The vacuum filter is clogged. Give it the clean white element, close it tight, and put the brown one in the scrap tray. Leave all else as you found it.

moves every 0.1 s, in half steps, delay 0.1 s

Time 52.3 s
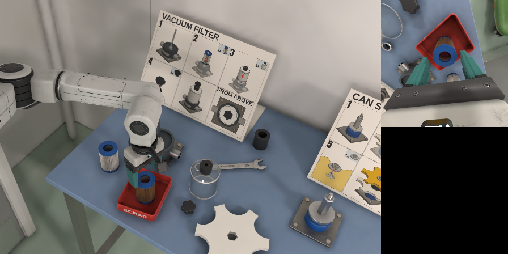C547 R483737425500600500428500431068e403679447

R472396525500496500500
R453414543500496500500
R434444563500496500500
R420472575500496500500e409480498
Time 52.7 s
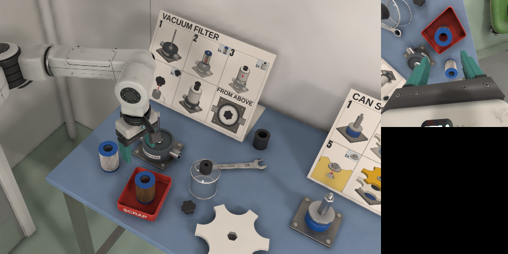C547 R477716431501600500430501429071e397667450

R416504579499496502500
R420530575499496502500
R438566558500496500500
R457588540500496500500e451544481
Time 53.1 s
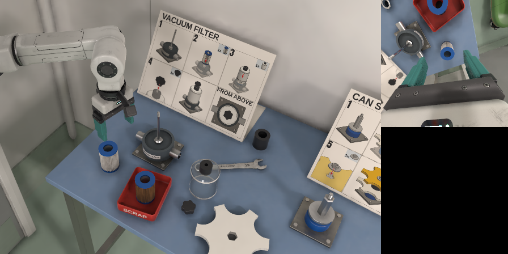C547 R461715447500600500432500427080e379667448

R478596521e480544485
R492588509502498501500e490544487
R499566502e499534491
R500540500
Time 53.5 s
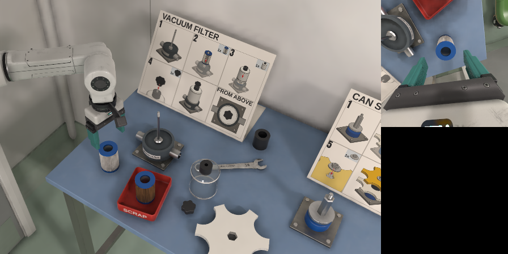C547 R455734452500600500433500426080e372676445

R500518500
hold
hold
hold
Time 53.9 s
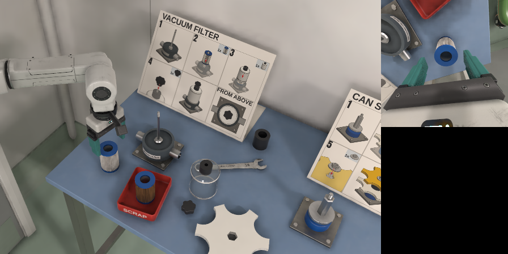C547 R455740453500600500433500425080e372679444

R498506499
R496518498
R494532498
R496540498500498500471
R496534498
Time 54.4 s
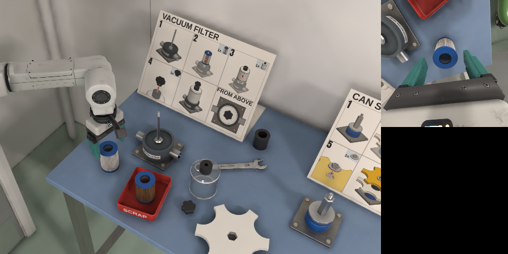C547 R454744452500600500433500425080e372681443

R499524497
R500512500
hold
hold
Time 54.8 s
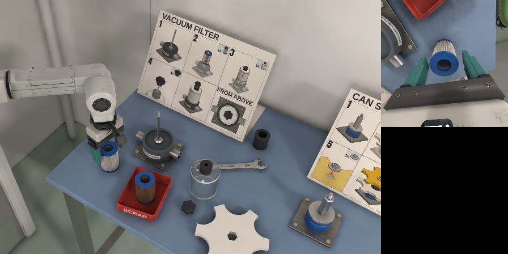C547 R454749452500600500434500425070e372685442

hold
hold
hold
R500486500500500500495
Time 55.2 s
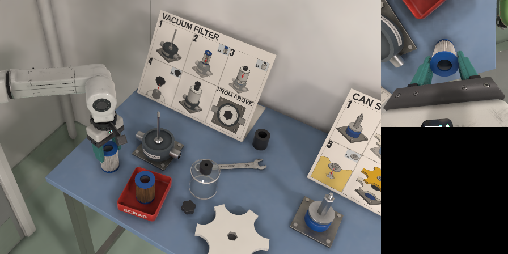C547 R454749452500600500434500425054e372685442

R500470500e499480506
R500442500500498500500e497464512
R500418500500496500500e496456514
R498396499500496500500e498448514
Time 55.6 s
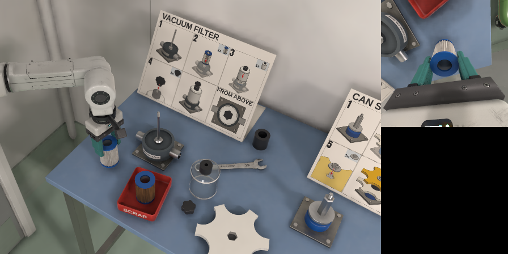C547 R454741452500600500435501424054e371681443

R500382500500496500500e500440515
R502376501499494502500e506436516
R507378503497494501500e515434515
R526388511498494499500e532438516
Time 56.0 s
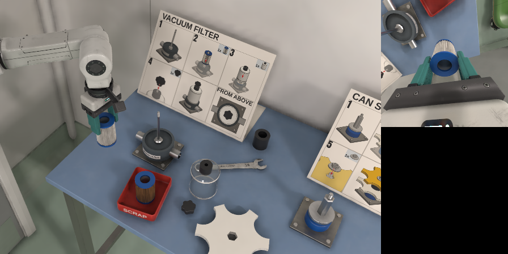C547 R454716452500600500438500422054e372669446

R547404522500492500500e551436518
R575432534500492500500e576426520
R597458544502492501500
R605480549502492501500e610464508
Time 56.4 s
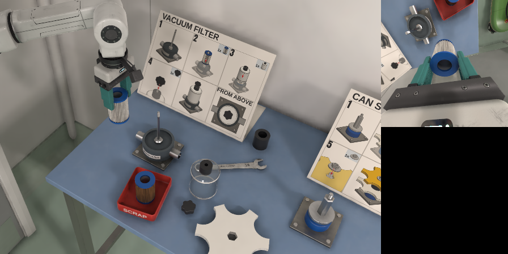C547 R466698458500600499442499419054e382654450

R605496549501492498500e610482502
R589508542501494498500
R566518533503494499500
R537526520
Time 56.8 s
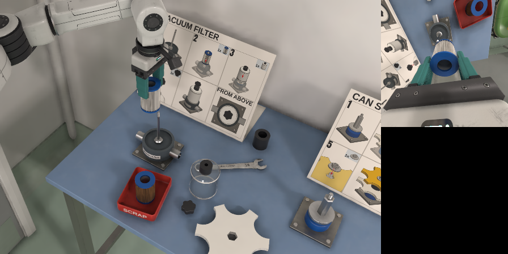C547 R486697467500600499446499416054e404649450

R516528509
R504520502
R500508500
hold
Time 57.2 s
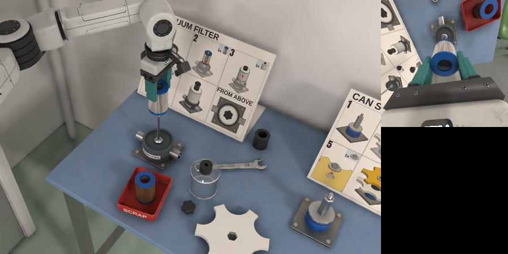C547 R490702469500600500447500415054e410652450

hold
R500512500
R501528498
R501552498
R500572500e498536499
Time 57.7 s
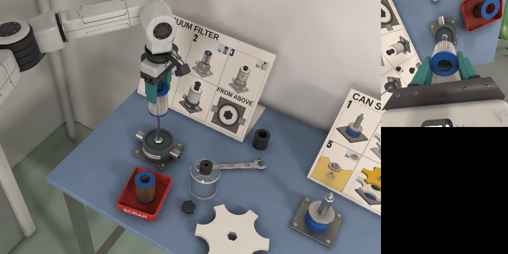C547 R489705469500600500447500415054e410654450

R500586500e499544497
R500590500e502546496
R500584500e498544495
R500570500e498536495
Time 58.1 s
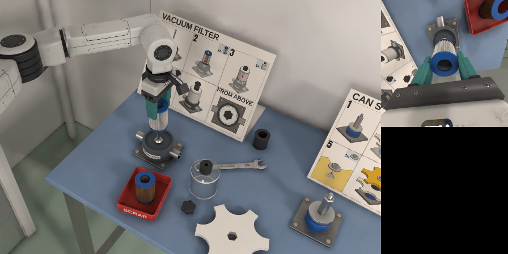C547 R490722469500600500447500415054e409663449

R501550498e500526496
R500532500
R498522499
R500520500
